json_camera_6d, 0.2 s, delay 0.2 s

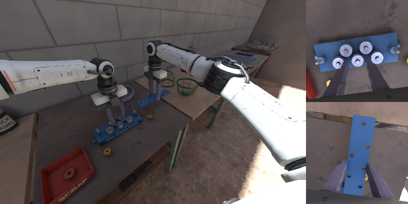R 10 -35 613, 0 79 61, 64 47 -61, 50. L -172 89 505, 0 79 61, 77 -40 51, 43. Base. Camera 1307, 0 -79 -61
{"right": {"position": [0.010, -0.035, 0.613], "rotation": [0.768, -0.392, 0.507, 0.641, 0.467, -0.609], "gripper": 0.050}, "left": {"position": [-0.172, 0.089, 0.505], "rotation": [-0.643, -0.470, 0.605, 0.766, -0.396, 0.507], "gripper": 0.043}, "base": [0.000, 0.000, 0.000]}

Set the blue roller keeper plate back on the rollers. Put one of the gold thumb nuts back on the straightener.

{"right": {"position": [-0.017, -0.023, 0.595], "rotation": [0.768, -0.393, 0.506, 0.641, 0.468, -0.608], "gripper": 0.040}, "left": {"position": [-0.195, 0.108, 0.440], "rotation": [-0.643, -0.469, 0.605, 0.766, -0.395, 0.507], "gripper": 0.048}, "base": [0.000, 0.000, 0.000]}
